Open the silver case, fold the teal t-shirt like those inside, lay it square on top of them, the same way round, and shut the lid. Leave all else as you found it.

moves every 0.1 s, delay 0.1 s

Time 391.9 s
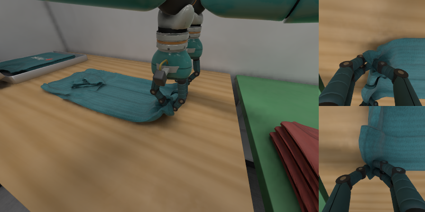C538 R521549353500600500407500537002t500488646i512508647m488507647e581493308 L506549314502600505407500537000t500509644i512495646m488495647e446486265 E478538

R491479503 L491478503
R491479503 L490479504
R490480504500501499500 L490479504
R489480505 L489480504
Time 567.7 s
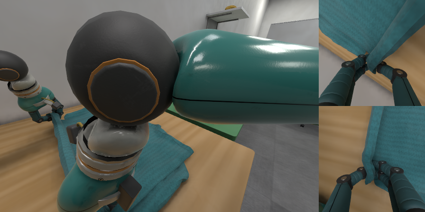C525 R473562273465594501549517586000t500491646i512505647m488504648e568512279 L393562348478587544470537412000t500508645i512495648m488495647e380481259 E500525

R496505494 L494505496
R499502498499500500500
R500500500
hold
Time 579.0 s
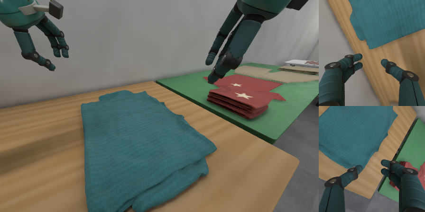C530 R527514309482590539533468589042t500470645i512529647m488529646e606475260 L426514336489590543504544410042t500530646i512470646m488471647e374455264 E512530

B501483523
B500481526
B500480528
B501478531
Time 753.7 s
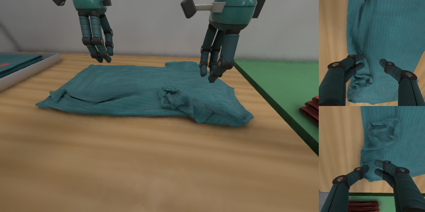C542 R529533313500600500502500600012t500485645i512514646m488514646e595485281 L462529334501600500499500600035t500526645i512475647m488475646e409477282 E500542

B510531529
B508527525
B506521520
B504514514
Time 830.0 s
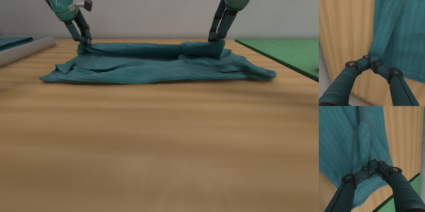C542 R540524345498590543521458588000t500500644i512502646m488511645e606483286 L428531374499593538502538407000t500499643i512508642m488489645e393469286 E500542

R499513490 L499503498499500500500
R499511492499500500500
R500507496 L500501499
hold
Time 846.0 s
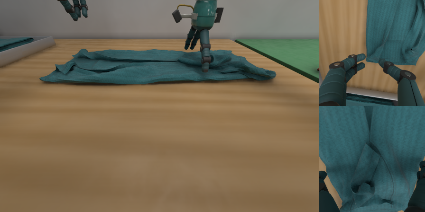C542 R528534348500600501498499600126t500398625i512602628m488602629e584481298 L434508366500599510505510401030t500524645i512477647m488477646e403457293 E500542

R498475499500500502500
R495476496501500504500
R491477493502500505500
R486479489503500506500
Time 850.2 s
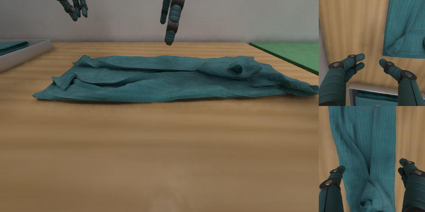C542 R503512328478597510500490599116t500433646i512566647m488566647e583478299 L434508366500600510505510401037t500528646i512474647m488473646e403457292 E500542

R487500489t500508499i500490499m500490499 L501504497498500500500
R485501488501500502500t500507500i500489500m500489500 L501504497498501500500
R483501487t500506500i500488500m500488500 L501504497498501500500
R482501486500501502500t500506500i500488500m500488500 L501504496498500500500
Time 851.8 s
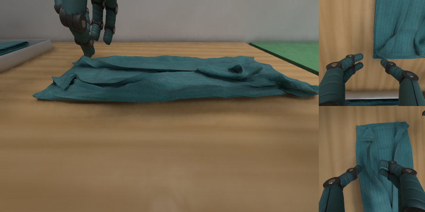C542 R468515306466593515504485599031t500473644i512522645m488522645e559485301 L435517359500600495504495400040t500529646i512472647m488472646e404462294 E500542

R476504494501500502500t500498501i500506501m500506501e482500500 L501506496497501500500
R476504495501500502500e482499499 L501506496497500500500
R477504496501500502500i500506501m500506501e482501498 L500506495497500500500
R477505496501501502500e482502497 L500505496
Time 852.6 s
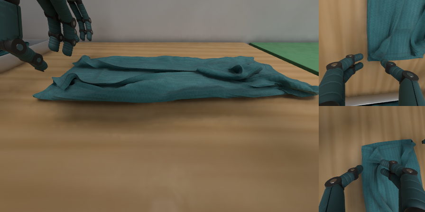C542 R448520302461590518505483598039t500471645i512527646m488528646e543487299 L436523355500599487502487401040t500529646i512472647m488472646e405464294 E500542

R481509497501500502500 L501504497497500499500
R483508498 L501504497
R485507498501501501500 L501503497498500500500
R487506498 L500503497
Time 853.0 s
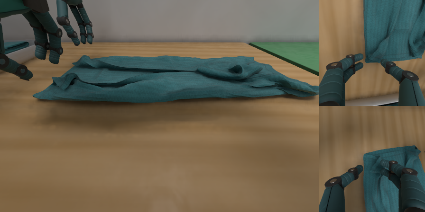C542 R441524301459589519506482598039t500471645i512527646m488528646e537488297 L436524354501599484502484401040t500529646i512472647m488472646e406465294 E500542

R489506498501500501500 L500503498499500500500
R493503499
hold
R500500500
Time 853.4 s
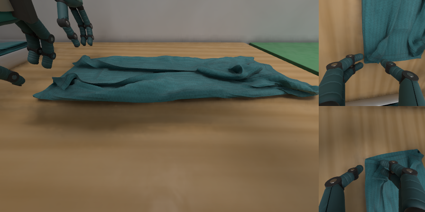C542 R438525301458589520506481598039t500471645i512527646m488528646e535489296 L436525353501599483502483401040t500529646i512472647m488472646e406466294 E500542

hold
R500501500 L500501500
R500504500 L500505500
R500509500 L499510499
R500512500 L498512499
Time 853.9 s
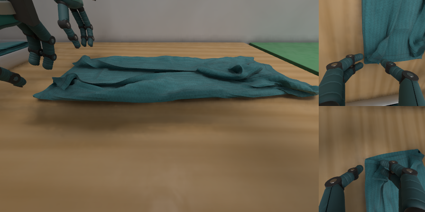C542 R438527301458589520506481598039t500471645i512527646m488528646e535490295 L436527353501599483502483401040t500529646i512472647m488472646e406467294 E500542

R499512500 L498511500
R499511500 L498511500
R500511500 L498512500
R500511500 L499512500
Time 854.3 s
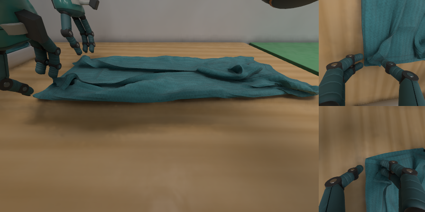C542 R438532301458589520506481598039t500471645i512527646m488528646e535493294 L435532353501599483502483401040t500529646i512472647m488472646e406469294 E500542

R500511500e501503500 L499511500
R500511500e501503500 L498511500
R500511501e501504499 L498511500
L499507500
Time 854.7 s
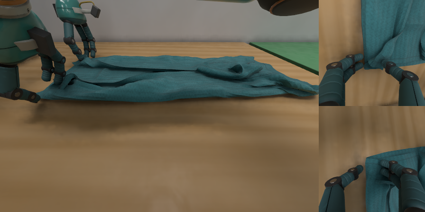C542 R437536301458589520506481598039t500471645i512527646m488528646e536494294 L435537353501599483502483401040t500529646i512472647m488472646e406471294 E500542

hold
hold
R500501500
hold
hold
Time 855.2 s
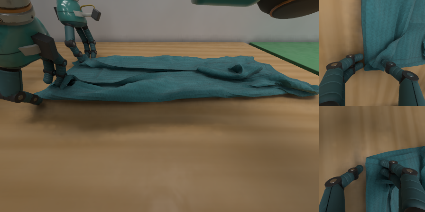C542 R437537301458589520506481598039t500471645i512527646m488528646e536495294 L435537353501599483502483401040t500529646i512472647m488472646e406471294 E500542

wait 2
R500501500 L500501500
R500502500 L500502500
R500503500 L500502500
L500502500
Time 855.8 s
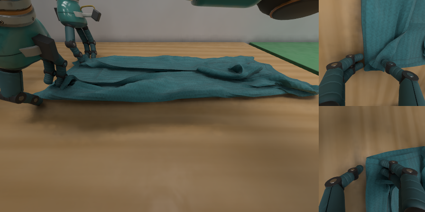C542 R437537301458589520506481598038t500472645i512527646m488528647e536495294 L435538353501599483502483401039t500529646i512473646m488473646e406472294 E500542

Rt500499501m500501501 L500502500
L500502500
Li500499500
Rt500498501 Lm500499500
hold
Rt500497501
Lm500499501
Li500498501
Rt500497501m500500499
Rt500501500i500498500m500497499 Lt500497500i500501501m500501501
Rt500504500i500495500m500494499 Lt500495500i500504500m500505500
Rt500505500m500495500 Lt500495500i500505500
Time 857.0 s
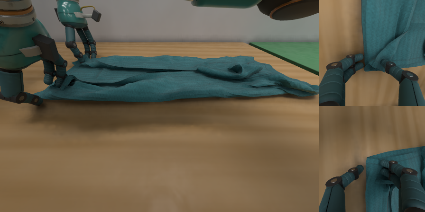C542 R437537301458589519506482598036t500473645i512526646m488526646e536495294 L435538353501599484502484401036t500527646i512473647m488474647e406472294 E500542

R500502501i500495500m500496500 Lt500495500i500505500m500506500
Rt500505500i500495500m500496500 Lt500495500i500505500m500505500
Rt500504500m500495500 Lt500495500i500505500m500505500
Rt500505500i500496500 Lt500495500i500505500m500505500
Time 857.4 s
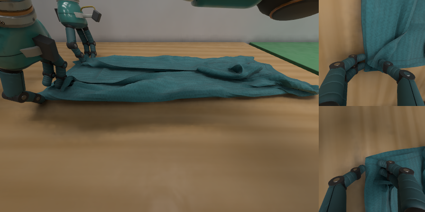C542 R437537301458589520506481598025t500479645i512519646m488523647e536495294 L435538353501599483502483401023t500521646i512480647m488481647e406472294 E500542

Rt500505500i500496500m500495500 Lt500495500i500505500m500505500
Rt500504500i500496500m500495500 L500501500t500495500i500505500m500505500
R500502499t500504500i500495500m500494500 Lt500494500i500505500m500505500
Rt500504500i500495500 L500502500t500494500i500505500m500506500
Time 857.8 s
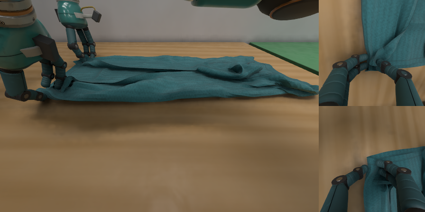C542 R437537301458589520506481598017t500484645i512515646m488521647e536495294 L435538353501599483502483401015t500517646i512484647m488485647e406472294 E500542

Rt500504500i500495500m500493499 Lt500494500i500505500m500506500
Rt500504500i500495500m500498499 Lt500498499i500506499m500506499
Rt500504500i500495500 Li500506500m500507499
Rt500504500i500495500 Li500506500m500507499
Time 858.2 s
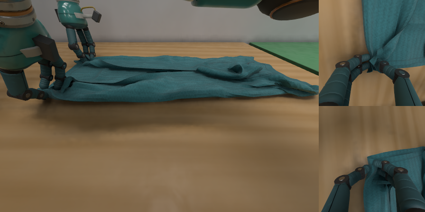C542 R437537301458589520506481598009t500489645i512509647m488521647e536495294 L435538353501599483502483401009t500516646i512490647m488490647e406472294 E500542

Rt500504500i500495500 L500501500i500505500
Rt500505500i500495500m500499500 Li500506499m500506499
Rt500505500i500495500 Li500506499m500506499
Rt500505500i500494500 Li500506500m500506500
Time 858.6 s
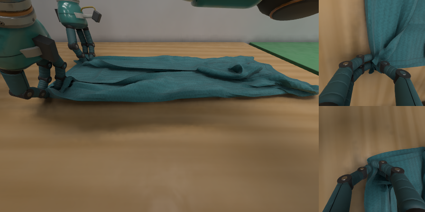C542 R437537301458589520506481598004t500493646i512506647m488521647e536495294 L435538353501599483502483401005t500516646i512494647m488494647e406472294 E500542

Rt500506500 Lt500498500i500506500m500506500
Rt500510495i500491496m500492498 Lt500489496i500508496m500508496
Rt500522487i500481490m500482494 Lt500476488i500517490m500517490
Rt500531478i500472483m500473489 Lt500466481i500525485m500524485
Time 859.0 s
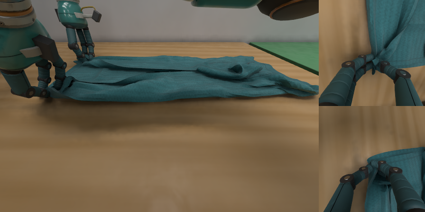C542 R437537301458589520506481598000t500497645i512505648m488518646e536495294 L435538353501599483502483401002t500515646i512496647m488497647e406472294 E500542

Lt500467481
Rt500523483i500481488
Ri500484490 Li500525485
R500502500t500522484
hold
hold
R500502500
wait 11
R500503500
R500502500
hold
hold
hold
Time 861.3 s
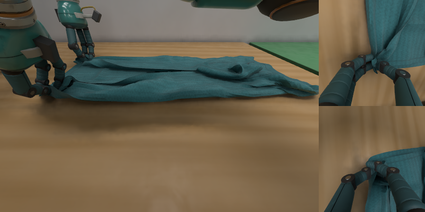C542 R437538301458589520506481598000t500502642i512495643m488516645e536495294 L435538353501599483502483401001t500514645i512496647m488497646e406472294 E500542

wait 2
R501498500499500500500 L501497501
R502493500498500500500 L503492500502500501500
R503488501498500500500 L505487500503500501500
R504485501498499500500 L507484500503500500500
R505484501498499500500 L509482499503500500500
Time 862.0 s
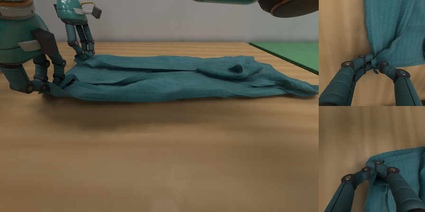C542 R438534301458589518506483598000t500502642i512495643m488515645e537493295 L436534353500599486502486401000t500514645i512496647m488497646e405469293 E500542

R507483502497499500500 L510482499503500500500
R509482502497499500500 L511482500503500500500
R511483501497499500500 L512483500503500500500
R513484500 L513483499503500500500
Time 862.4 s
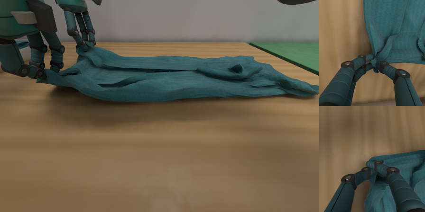C542 R442526302458590513504487599000t500502642i512495643m488515645e540490297 L441526353499600491502491400000t500514645i512496647m488497646e404466293 E500542

R513485500498499500500 L514484499502500500500
R514486500498499500500 L514486500502500500500
R514487500498499500500e512493505 L514488500502500500500
R513489500e512493504 L512489500502500499500
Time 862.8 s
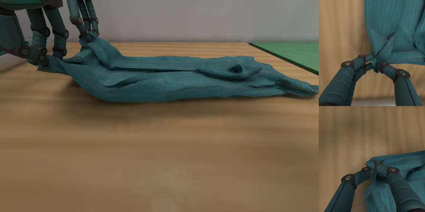C542 R448520301458590511503489599000t500502642i512495643m488515645e545488299 L446520353499600494502494400000t500514645i512496647m488497646e405463294 E500542

R511491500498499500500 L510492500502500499500
R507495500 L506495500
hold
hold
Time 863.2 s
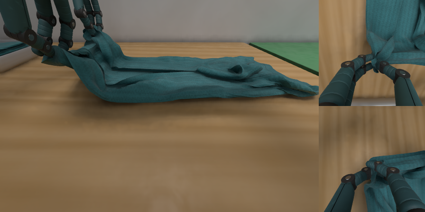C542 R452517301458590509502491600000t500502642i512495643m488515645e547487299 L450517352500600496502496400000t500514645i512496647m488497646e406462294 E500542

hold
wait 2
R500500500500501500500 L500500500
R503497500499503500500 L503497500500497500500
R506493500498505500500 L507493500501493500500
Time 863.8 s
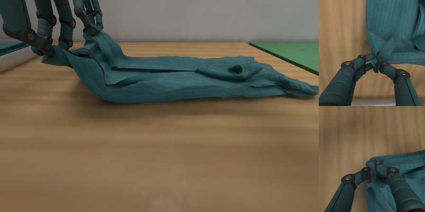C542 R452517301458590509504492600000t500502642i512495643m488515645e548487299 L450517352500600496504496400000t500514645i512496647m488497646e406462294 E500542

R509490501498507500500 L510490500501491499500
R510490500497508500500 L511490500501490498500
R511489500497509500500 L511489500501488498500
R512488500496510500500 L512488499501487499500
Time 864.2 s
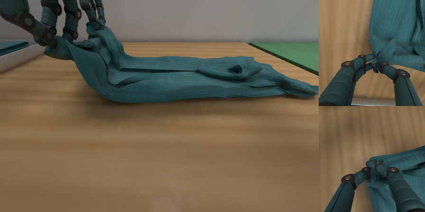C542 R457512302459591511517496598000t500502642i512495643m488515645e550486300 L455512353503600498521498402000t500514645i512496647m488497646e407460295 E500542

R513487500496510499500 L513487499501486499500
R513486501496511499500 L514487500501486498500
R513486501496511500500 L514487500502485498500
R513487500496512500500 L514487500502484498500
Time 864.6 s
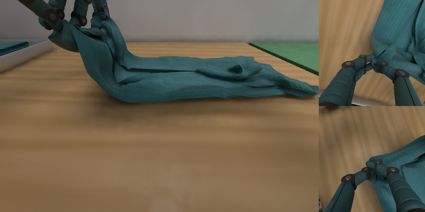C542 R462507302461591512531501595000t500502642i512495643m488515645e552484301 L461507352505600501539499408000t500512645i512498646m488498646e409458296 E500542

R514488500496512500500 L514487499501484497500
R514487500495512500500 L514487499501484497500
R514488500495513501500e509494502 L514488500500484497500
R513488500496513502500e513489503 L514488500499484497500
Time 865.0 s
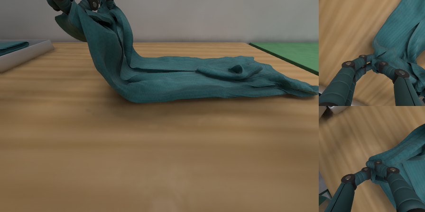C542 R468501302463592512548507587000t500502642i512495643m488516645e555482302 L467501352508600504560498420000t500512645i512499646m488498646e411456297 E500542

R514488501496513502500e515485504 L513488500499483497500t500471483
R513488500495512502500e513488503 L512489501499483497500
R512489500495512502500 L512490500498484497500
R512490500496512502500t500522484 L512489500499485497500
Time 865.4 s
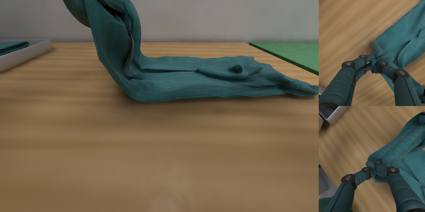C542 R473496303463592513563514576000t500502642i512495643m488516645e561478303 L472496352511599504577493437000t500511645i512499646m488498646e414454298 E500542

R512491500496512502500 L512490500499485497500
R511491500496511501500 L511492500499485497500
R510492500496510501500e509491501 L510492500499486497500
R509493500496510501500e513485502 L509493500499487497500
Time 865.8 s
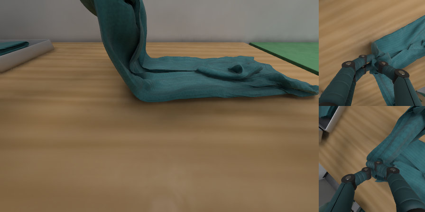C542 R478492303463592514574520564000t500502642i512495643m488516645e564476303 L477492352515599505589489456000t500511645i512499646m488498646e417452298 E500542

R508493500497509502500e511488501 L508493501499488498500
R507494499497508502500 L507495501499489498500
R507495500497507501500 L507495500500491498500
R506497500498506501500 L506496500500492498500
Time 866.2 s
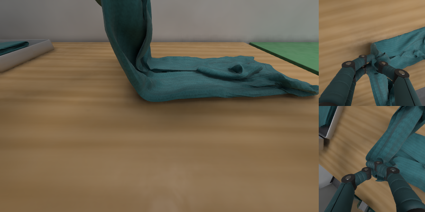C542 R482490303463592515582525552000t500503642i512495643m488516645e568473303 L481490353517598507595486472000t500511645i512499646m488498646e418451299 E500542

R503498500499504500500
R501499500
hold
hold
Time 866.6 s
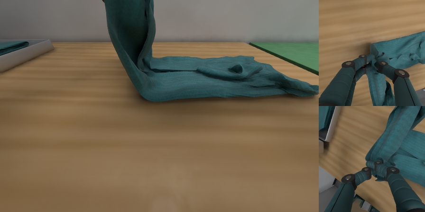C542 R482489303464592515583525550000t500503642i512495643m488516645e568472303 L481489353517598507595485474000t500511645i512499646m488498646e418451299 E500542

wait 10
B500499500
B500495500
B500489500
R502500500500500501500 B500483501
B500478501
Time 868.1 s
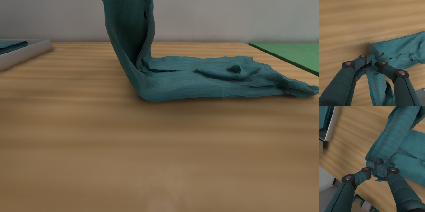C542 R482489303464592515583525550000t500503642i512495643m488516645e570472303 L481489353518598507595485474000t500511645i512499646m488498646e420451299 E500542

B500473501
B500469501
B500466501
B500465501
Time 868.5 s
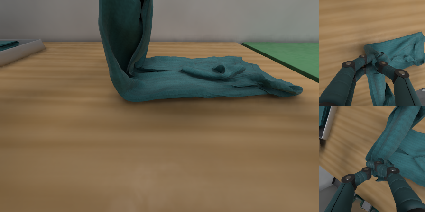C542 R482489303463592515583525550000t500503642i512495643m488516645e570473303 L481489353517598507595485474000t500511645i512499646m488498646e420451299 E500542

B500464501
B500465501
B500466501
B500468501
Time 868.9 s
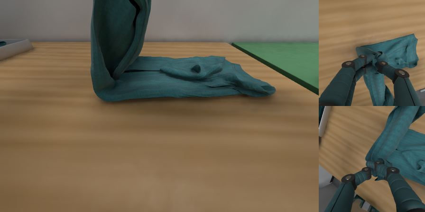C542 R483489303463592515583525550000t500503642i512495643m488516645e568473303 L481489353517598507595485474000t500511645i512499646m488498646e418451299 E500542

B501471501
B501476500
B500481500
B500486501
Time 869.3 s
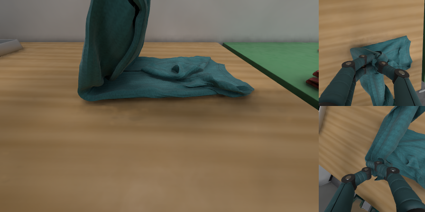C542 R483489303463592515583525550000t500503642i512495643m488516645e568473303 L481489353517598507595485474000t500511645i512499646m488498646e418451298 E500542

B500492501
hold
R498500500
hold
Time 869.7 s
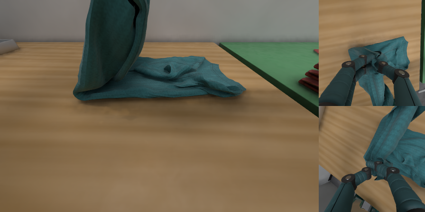C542 R483489303463592515583525550000t500503642i512495643m488516645e568473303 L481489353517598507595485474000t500511645i512499646m488498646e418451299 E500542

hold
hold
hold
hold
